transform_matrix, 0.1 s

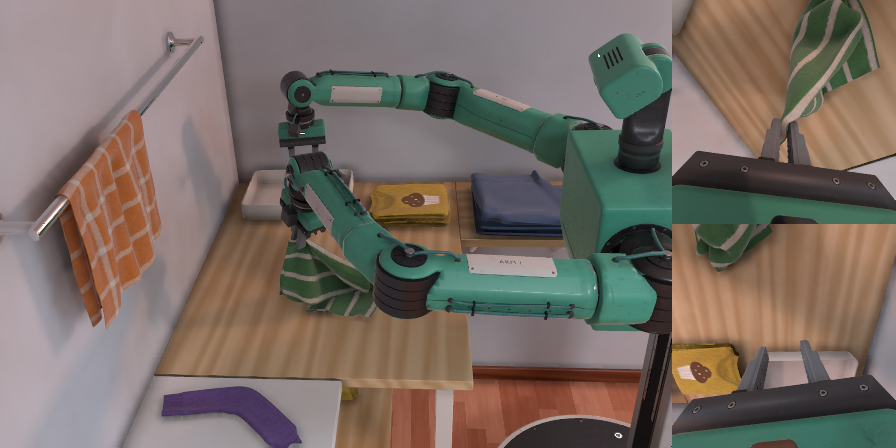R 730 -365 1003, -1 1 -100, 99 16 0, 43. L 711 -87 971, 22 -26 -94, -60 72 -34, 10. Base. Camera 458 1233 1807, 11 -85 -51, -99 -9 -6
right matrix: -0.160 0.987 -0.005 0.730 0.987 0.160 0.006 -0.365 0.007 -0.004 -1.000 1.003; gripper: 0.043
left matrix: -0.769 -0.600 0.222 0.711 -0.640 0.722 -0.263 -0.087 -0.002 -0.344 -0.939 0.971; gripper: 0.010
base: 0.000 0.000 0.000

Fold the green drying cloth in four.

right matrix: -0.158 0.987 -0.002 0.729 0.987 0.158 0.004 -0.365 0.004 -0.001 -1.000 1.003
left matrix: -0.766 -0.598 0.237 0.708 -0.643 0.719 -0.264 -0.088 -0.013 -0.355 -0.935 0.978; gripper: 0.006
